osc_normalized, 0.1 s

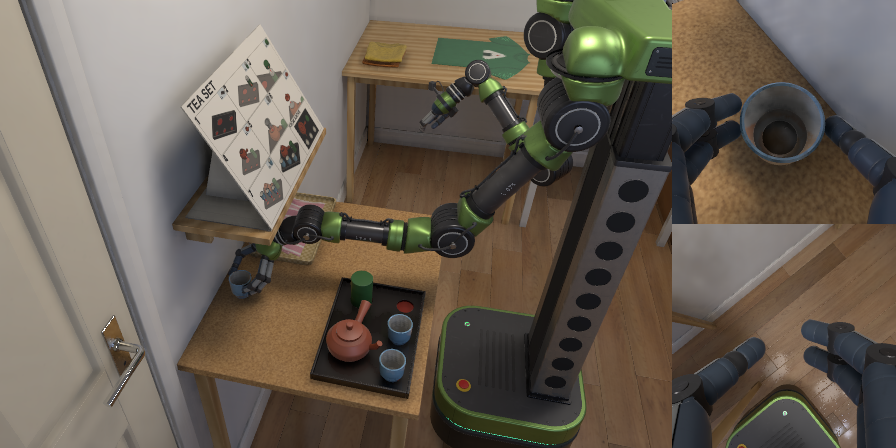R 383 -359 151, 41 -29 -87, -57 -82 0, 28, tips 0 -23 146, 12 22 146, -12 22 147. L 780 352 48, 49 59 -64, 77 -64 0, 63, tips 0 40 145, 12 -40 146, -12 -41 146. Base. Camera 314 1288 1070, 17 -75 -64, -98 -22 0

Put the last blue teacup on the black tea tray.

[0.000, 0.000, 0.000, 0.000, 0.000, 0.000, 0.56, 0.000, 0.000, 0.000, 0.000, 0.000, 0.000, 0.000, 0.000, 0.000, 0.000, 0.000, 0.000, 0.000, 0.000, 0.000, -0.07, 0.000, 0.000, 0.000, 0.000, 0.000, 0.000, 0.000, 0.000, 0.000, 0.000, 0.000, 0.000]
